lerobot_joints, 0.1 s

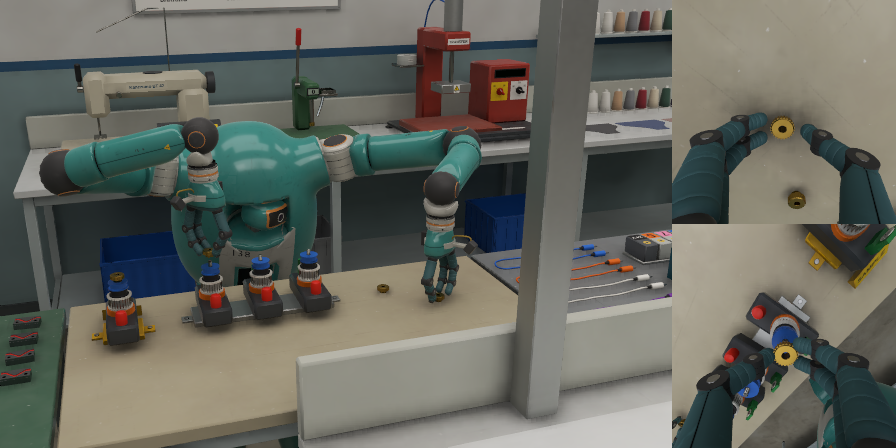R joints 120 69 -62 110 110 -103 -146, 453 -159 156, -1 1 -100, -78 -62 0, 18, tips 0 -18 145, 12 18 146, -12 17 146. L joints 110 83 -80 99 -81 84 -12, 531 321 23, 1 0 -100, 61 -79 0, 36, tips 0 27 146, 12 -26 147, -12 -26 147. Torso joints 369. Base. Camera 1867 -319 688, -90 28 -33, 30 96 -1
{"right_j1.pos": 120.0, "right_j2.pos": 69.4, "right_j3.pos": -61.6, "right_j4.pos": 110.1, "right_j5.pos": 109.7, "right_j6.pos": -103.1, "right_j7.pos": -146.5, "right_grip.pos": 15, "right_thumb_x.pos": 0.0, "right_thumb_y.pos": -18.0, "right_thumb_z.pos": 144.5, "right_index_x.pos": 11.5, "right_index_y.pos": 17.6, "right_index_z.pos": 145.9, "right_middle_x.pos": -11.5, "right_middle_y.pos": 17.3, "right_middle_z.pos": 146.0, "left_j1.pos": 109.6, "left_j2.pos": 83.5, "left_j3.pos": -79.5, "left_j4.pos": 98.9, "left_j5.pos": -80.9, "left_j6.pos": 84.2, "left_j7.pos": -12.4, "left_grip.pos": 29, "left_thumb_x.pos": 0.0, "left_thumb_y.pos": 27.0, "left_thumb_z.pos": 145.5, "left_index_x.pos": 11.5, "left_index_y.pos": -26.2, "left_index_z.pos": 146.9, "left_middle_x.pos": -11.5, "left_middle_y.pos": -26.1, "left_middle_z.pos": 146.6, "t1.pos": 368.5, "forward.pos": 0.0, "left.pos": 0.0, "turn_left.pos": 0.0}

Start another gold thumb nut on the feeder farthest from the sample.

{"right_j1.pos": 120.1, "right_j2.pos": 69.3, "right_j3.pos": -61.6, "right_j4.pos": 110.1, "right_j5.pos": 109.7, "right_j6.pos": -103.1, "right_j7.pos": -146.5, "right_grip.pos": 3, "right_thumb_x.pos": 0.0, "right_thumb_y.pos": -5.1, "right_thumb_z.pos": 139.2, "right_index_x.pos": 11.5, "right_index_y.pos": 6.8, "right_index_z.pos": 141.9, "right_middle_x.pos": -11.5, "right_middle_y.pos": 7.1, "right_middle_z.pos": 142.5, "left_j1.pos": 109.2, "left_j2.pos": 83.4, "left_j3.pos": -79.6, "left_j4.pos": 99.0, "left_j5.pos": -81.2, "left_j6.pos": 83.7, "left_j7.pos": -12.3, "left_grip.pos": 15, "left_thumb_x.pos": 0.0, "left_thumb_y.pos": 15.0, "left_thumb_z.pos": 145.5, "left_index_x.pos": 11.5, "left_index_y.pos": -14.2, "left_index_z.pos": 146.9, "left_middle_x.pos": -11.5, "left_middle_y.pos": -14.1, "left_middle_z.pos": 146.6, "t1.pos": 368.6, "forward.pos": 0.0, "left.pos": -0.1, "turn_left.pos": 0.0}
